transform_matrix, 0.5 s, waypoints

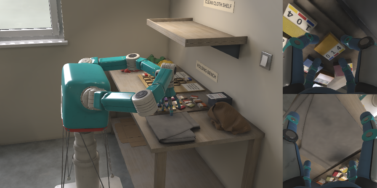R 419 -316 956, 0 1 -100, 0 100 1, 126, tips 0 -73 123, 72 0 123, 0 72 123, -72 0 123. L 481 -64 842, 0 -1 -100, -8 -100 1, 57, tips 0 35 123, 35 0 123, 0 -35 123, -35 0 123. Base. Camera -99 -1661 1623, 25 89 -38, 96 -27 1
right matrix: -1.000 0.000 0.002 0.419 0.000 1.000 0.010 -0.316 -0.002 0.010 -1.000 0.956; gripper: 0.126; thumb: 0.000 -0.073 0.123; index: 0.072 0.000 0.123; middle: 0.000 0.072 0.123; ring: -0.072 0.000 0.123
left matrix: 0.997 -0.078 0.002 0.481 -0.078 -0.997 -0.006 -0.064 0.002 0.006 -1.000 0.842; gripper: 0.057; thumb: 0.000 0.035 0.123; index: 0.035 0.000 0.123; middle: 0.000 -0.035 0.123; ring: -0.035 0.000 0.123
base: 0.000 0.000 0.000

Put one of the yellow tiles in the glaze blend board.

left matrix: 0.997 -0.078 0.001 0.480 -0.078 -0.997 -0.006 -0.063 0.002 0.005 -1.000 0.832; gripper: 0.029; thumb: 0.000 0.024 0.122; index: 0.023 0.000 0.122; middle: 0.000 -0.024 0.121; ring: -0.023 0.000 0.122
